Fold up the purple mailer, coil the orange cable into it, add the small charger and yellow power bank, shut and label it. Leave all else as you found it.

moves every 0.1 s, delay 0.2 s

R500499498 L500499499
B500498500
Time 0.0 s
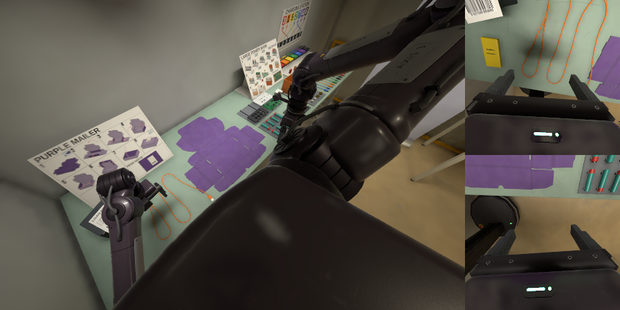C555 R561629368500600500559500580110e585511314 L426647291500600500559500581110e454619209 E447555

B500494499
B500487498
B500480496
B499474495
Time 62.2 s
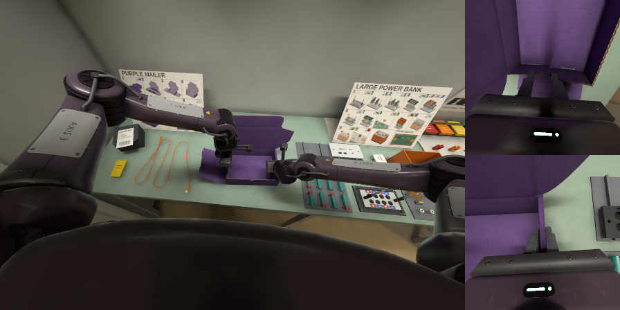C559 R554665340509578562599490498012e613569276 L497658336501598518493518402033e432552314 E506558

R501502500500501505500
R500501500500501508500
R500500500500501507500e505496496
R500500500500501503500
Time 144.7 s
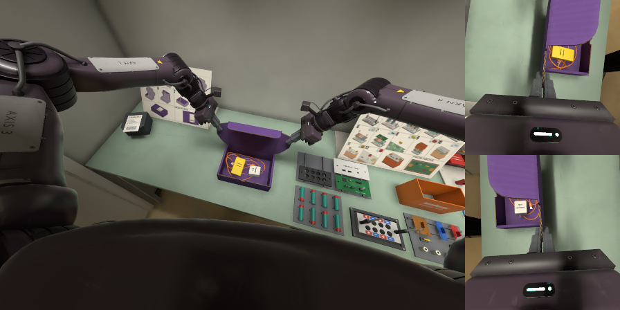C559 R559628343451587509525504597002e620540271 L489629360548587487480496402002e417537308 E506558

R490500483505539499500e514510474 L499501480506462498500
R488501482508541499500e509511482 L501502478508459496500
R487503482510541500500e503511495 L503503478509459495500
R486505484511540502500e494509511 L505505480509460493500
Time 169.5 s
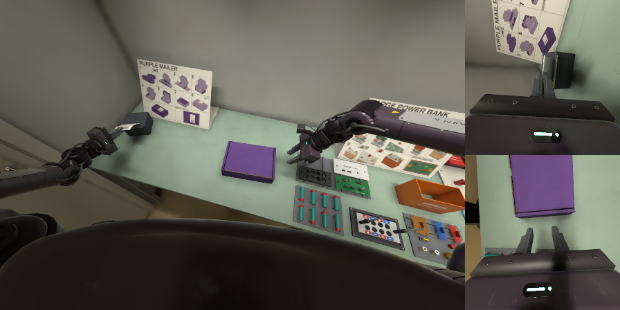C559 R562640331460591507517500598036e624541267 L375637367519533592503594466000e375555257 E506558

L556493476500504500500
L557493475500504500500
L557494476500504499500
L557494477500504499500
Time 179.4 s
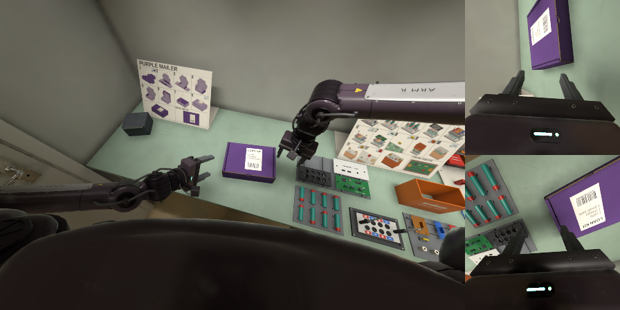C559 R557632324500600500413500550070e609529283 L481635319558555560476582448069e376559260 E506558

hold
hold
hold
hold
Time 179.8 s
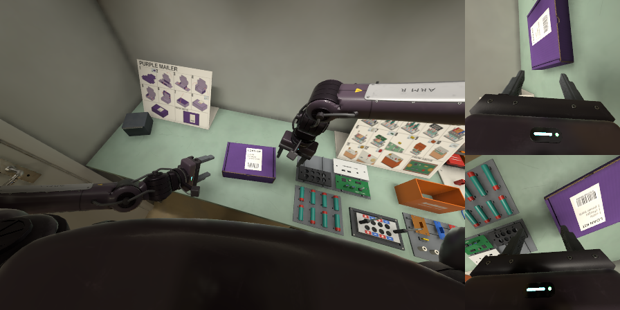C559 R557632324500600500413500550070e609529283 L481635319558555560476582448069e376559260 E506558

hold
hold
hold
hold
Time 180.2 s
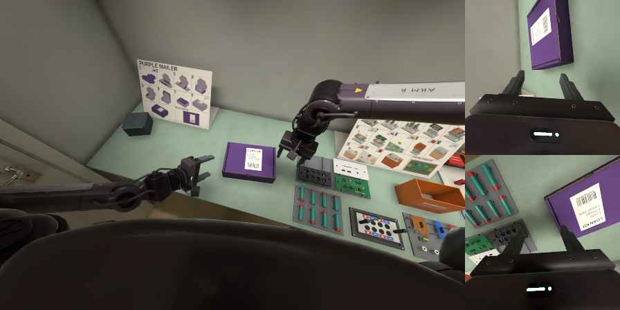C559 R557632324500600500413500550070e609529283 L481635319558555560476582448069e376559260 E506558

done
